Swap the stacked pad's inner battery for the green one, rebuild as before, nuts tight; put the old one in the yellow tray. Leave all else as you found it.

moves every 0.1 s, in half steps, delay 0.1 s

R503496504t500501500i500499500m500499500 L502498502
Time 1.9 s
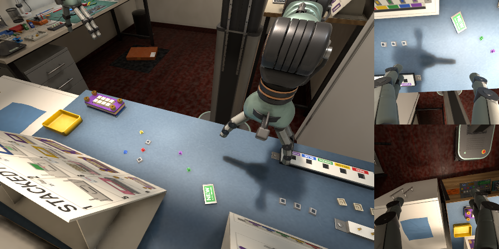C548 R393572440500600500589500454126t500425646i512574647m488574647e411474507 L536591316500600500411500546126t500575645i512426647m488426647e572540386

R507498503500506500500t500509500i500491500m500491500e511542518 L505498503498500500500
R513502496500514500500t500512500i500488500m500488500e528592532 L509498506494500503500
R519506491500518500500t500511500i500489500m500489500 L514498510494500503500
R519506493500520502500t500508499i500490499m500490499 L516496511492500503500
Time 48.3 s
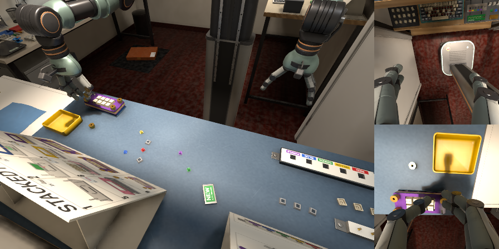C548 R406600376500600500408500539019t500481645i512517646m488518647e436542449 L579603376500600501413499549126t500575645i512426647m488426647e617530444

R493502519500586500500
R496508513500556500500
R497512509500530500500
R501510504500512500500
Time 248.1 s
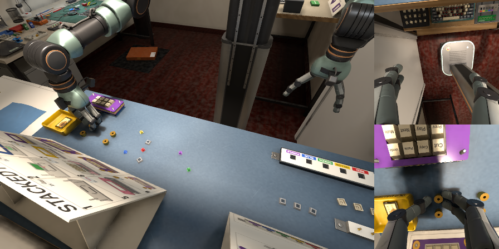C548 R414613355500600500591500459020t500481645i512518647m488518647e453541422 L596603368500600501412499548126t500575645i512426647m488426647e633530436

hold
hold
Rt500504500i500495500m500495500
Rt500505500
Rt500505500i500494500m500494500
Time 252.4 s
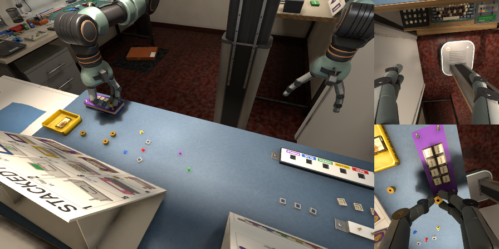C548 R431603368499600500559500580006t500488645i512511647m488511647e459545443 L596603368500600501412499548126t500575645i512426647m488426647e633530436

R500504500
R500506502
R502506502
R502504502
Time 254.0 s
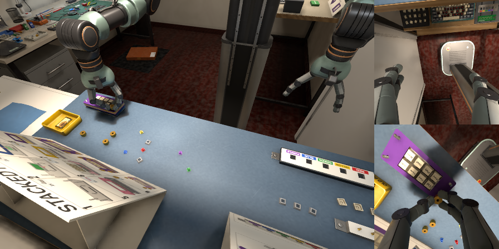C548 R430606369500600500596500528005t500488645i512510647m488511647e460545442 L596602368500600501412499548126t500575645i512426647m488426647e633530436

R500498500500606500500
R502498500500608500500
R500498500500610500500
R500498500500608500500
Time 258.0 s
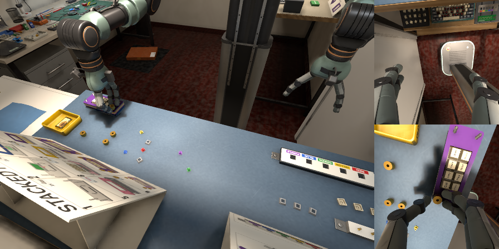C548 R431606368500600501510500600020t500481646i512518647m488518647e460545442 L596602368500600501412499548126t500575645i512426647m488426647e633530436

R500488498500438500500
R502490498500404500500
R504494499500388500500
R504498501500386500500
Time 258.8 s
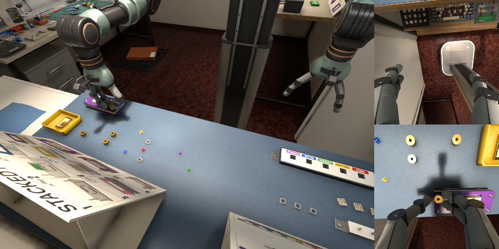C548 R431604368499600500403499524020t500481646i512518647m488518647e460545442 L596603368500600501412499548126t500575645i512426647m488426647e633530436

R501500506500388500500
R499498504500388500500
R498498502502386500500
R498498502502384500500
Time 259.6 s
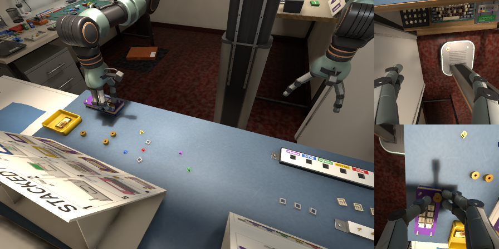C548 R430604369500600500491500400020t500481646i512518647m488518647e459545443 L596603368500600501412499548126t500575645i512426647m488426647e633530436

R498500500500386500500
R496500499500384500500
R498498498500388500500
R498498498500386500500
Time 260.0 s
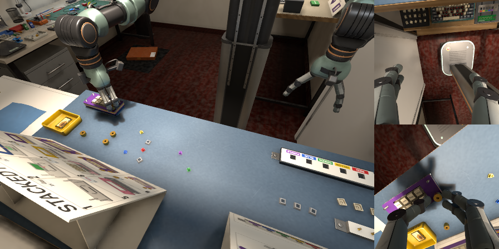C548 R430604369500600500570500428020t500481646i512518647m488518647e458544443 L596602368500600501412499548126t500575645i512426647m488426647e633530436

R500498498500384500500
R500498498500386502500
R502500498500386502500
R502502498500392500500
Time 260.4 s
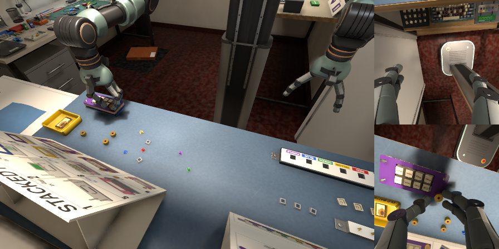C548 R429604369500600500600500507020t500481646i512518647m488518647e458544443 L596602368500600501412499548126t500575645i512426647m488426647e633530436

R502506498500434500500
R502508500500474500500
hold
hold
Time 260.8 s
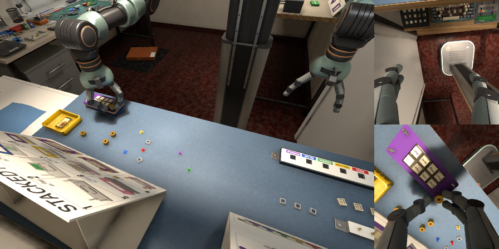C548 R430606368500600500588500547021t500481646i512518647m488518647e459545442 L596603368500600501412499548126t500575645i512426647m488426647e633530436

hold
Rt500506500i500495500m500495500
hold
Rt500506500i500495500m500495500
Rt500506500i500500499m500495500
Rt500506500m500499500
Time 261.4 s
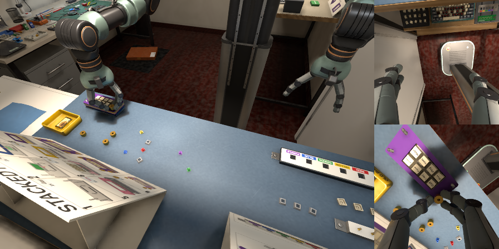C548 R430606368500600500589500546012t500486646i512515647m488515647e459545442 L596603368500600501412499548126t500575645i512426647m488426647e633530436

Rt500502499i500498499m500498499
Rt500506496i500492498m500494497
Rt500511494i500487496m500489495
Rt500514493i500486495m500487495
R500498500
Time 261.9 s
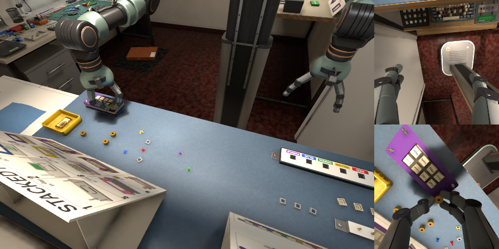C548 R430606368500600500589500546007t500489645i512514646m488512646e459545442 L596603368500600501412499548126t500575645i512426647m488426647e633530436

R500498500500526500500
R498498502500568500500m500490496
R499498504500598500500
R501498504500606500500m500492497
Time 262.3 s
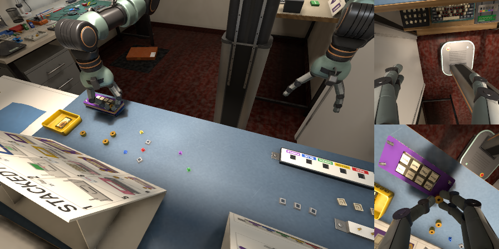C548 R429606368500600500599500515005t500489645i512514646m488511646e459545442 L596602368500600501412499548126t500575645i512426647m488426647e633530436

R503498504500608500500
R503498504498608500500
R503498504498610500500
R505498503500608500500
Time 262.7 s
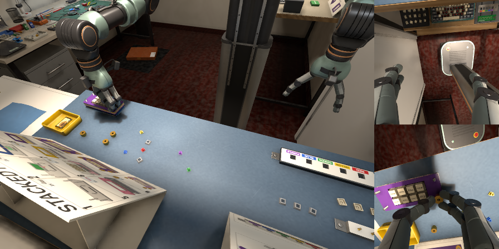C548 R430606369500600500578500437006t500489645i512514646m488510646e459545443 L596602368500600501412499548126t500575645i512426647m488426647e633530436

R504498501500606500500
R506498499500608500500
R506498499500606500500
R506498499500608500500
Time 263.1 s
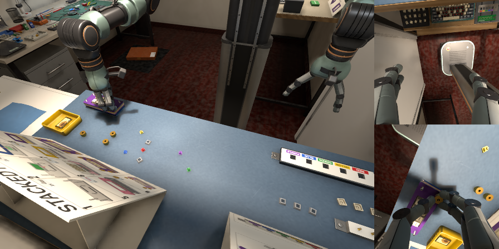C548 R430606370500600500508500400006t500489645i512513646m488510646e459545443 L596602368500600501412499548126t500575645i512426647m488426647e633530436

R506498499500606500500
R506498497500606500500
R504498497500606500500
R503498495498608500500
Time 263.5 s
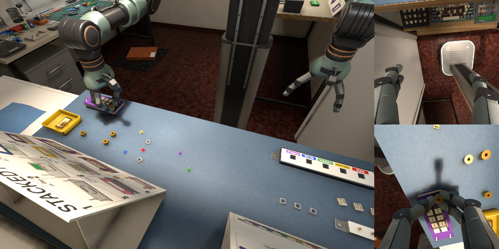C548 R431606369500600500434500425006t500489645i512513646m488510646e460545443 L596602368500600501412499548126t500575645i512426647m488426647e633530436

R501498496498610500500
R502498498500608500500
R502498498500608500500
R500498498500608500500
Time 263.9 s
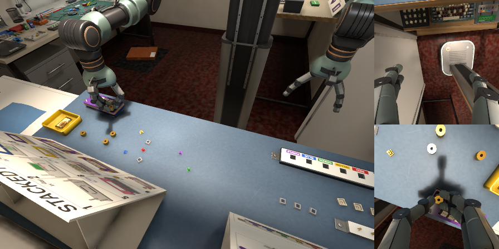C548 R431606368500600500400500497005t500489645i512513646m488510646e460545442 L596602368500600501412499548126t500575645i512426647m488426647e633530436

R500498498500608500500
R498498498500608500500
R498498500500608500500
R496498501500610500500
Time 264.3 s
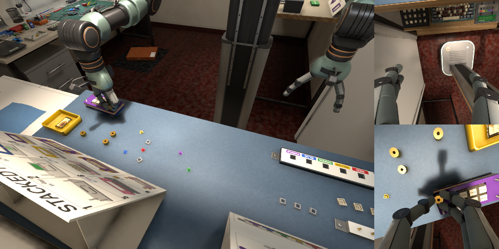C548 R431606368500600500429500571006t500489645i512513646m488510646e460545442 L596603368500600501412499548126t500575645i512426647m488426647e633530436

R496498501500610500500
R496498503500610500500
R496498503500584500500
R499498504500540500500
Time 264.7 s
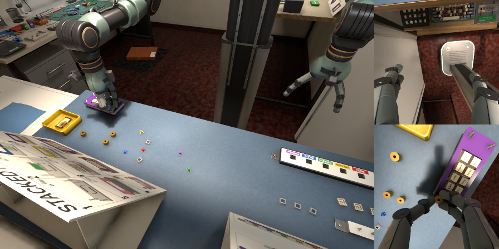C548 R431606367500600500501500600005t500489645i512513646m488510646e460545441 L596603368500600501412499548126t500575645i512426647m488426647e633530436

R499498504
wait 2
Rt500507497i500494498m500496499
Rt500499500i500499500m500499500
Rt500499500i500502500m500501500
Rt500498500i500503500m500503500
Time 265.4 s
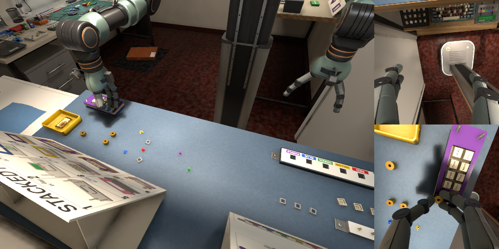C548 R431606367500600500511500599007t500488645i512514646m488511646e460545441 L596603368500600501412499548126t500575645i512426647m488426647e633530436

R498498502t500497500i500504500m500504500
Ri500504500m500504500
Rt500497499i500502500m500503499
Ri500500499
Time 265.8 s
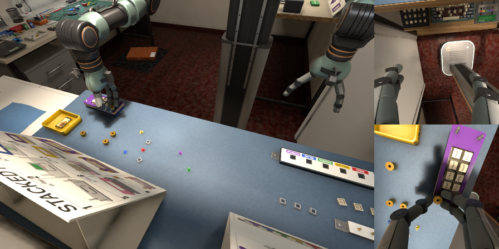C548 R430606368500600500511500599014t500484646i512517646m488515646e460545441 L596603368500600501412499548126t500575645i512426647m488426647e633530436

Rt500498500i500499500m500502500
hold
R502496500500494500500t500498501i500500501
R502492500500484500500i500501500
R502490500500456502500
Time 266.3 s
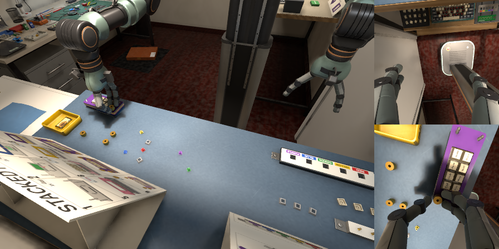C548 R430606368500600500509500600018t500482645i512517646m488517646e460545441 L596603368500600501412499548126t500575645i512426647m488426647e633530436

R502490502500418502500m500501501
R505494503500394500500
R505496503500390500500
R505498503500386500500
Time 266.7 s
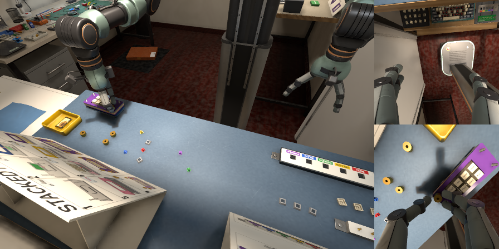C548 R431604368500600500456500590020t500481646i512518646m488518647e460545442 L596603368500600501412499548126t500575645i512426647m488426647e633530436

R503500504502384500500
R503500504502384500500
R503498504500384500500
R501498506500386500500
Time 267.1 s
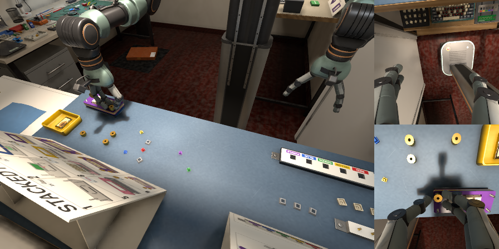C548 R431604368500600500403500525020t500481646i512518646m488518647e460545442 L596603368500600501412499548126t500575645i512426647m488426647e633530436

R499498506500388500500
R499498504500384500500
R499498504500386500500
R498500502500386500500
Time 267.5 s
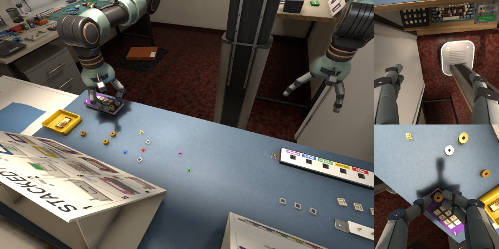C548 R431604369499600500418500442020t500481646i512518646m488518647e460545443 L596602368500600501412499548126t500575645i512426647m488426647e633530436

R498500502500388500500
R498498500500384500500
R498498500500386500500
R498498500500386500500
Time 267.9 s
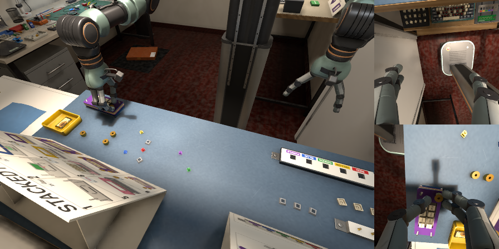C548 R430604369500600500491500400020t500481646i512518646m488518647e459545444 L596603368500600501412499548126t500575645i512426647m488426647e633530436

R498498500502384500500
R498498498500384502500
R498498498500384500500
R500498500500384500500
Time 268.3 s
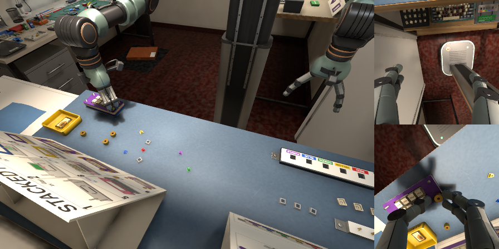C548 R430604369500600500570500428020t500481646i512518646m488518647e459544443 L596602368500600501412499548126t500575645i512426647m488426647e633530436

R500498498500388500500
R500500498500386500500
R502502498500386500500
R502504498500412500500
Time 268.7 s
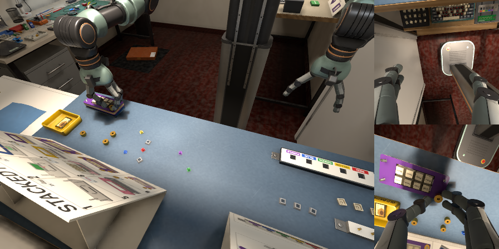C548 R429604369500600500600500507020t500481646i512518646m488518647e458544442 L596602368500600501412499548126t500575645i512426647m488426647e633530436

R502506498500458502500
R502506500
R502502502500498500500
R500500502
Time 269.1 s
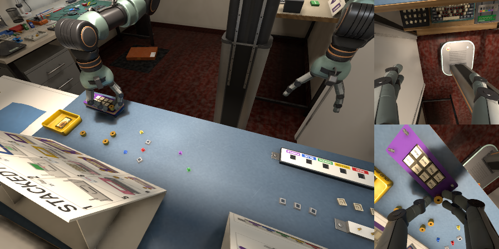C548 R430606368499600500589500546020t500481646i512518646m488518647e459545441 L596603368500600501412499548126t500575645i512426647m488426647e633530436

hold
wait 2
Rt500505500i500497501m500495500
Ri500496501m500494500
Rt500506500i500495500m500494500
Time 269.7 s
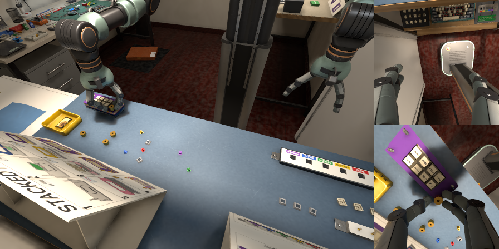C548 R430606368500600500589500546019t500482646i512518646m488517647e459545441 L596603368500600501412499548126t500575645i512426647m488426647e633530436

Rt500506500i500494500m500499500
Rt500505500i500494500
Rt500500499i500497500
Rt500506497i500496498m500492497
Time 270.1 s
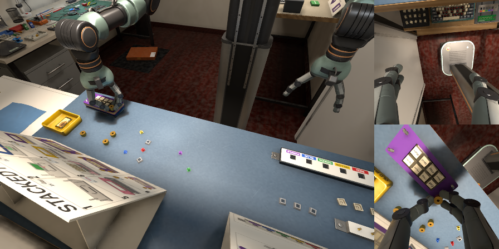C548 R430606368500600500589500546010t500487646i512513648m488515648e459545441 L596603368500600501412499548126t500575645i512426647m488426647e633530436

Rt500511495i500493496m500488496
R500498502500508500500t500512495i500493496m500488496
R500498502500546500500
R501498504498586500500
R501498504498602500500
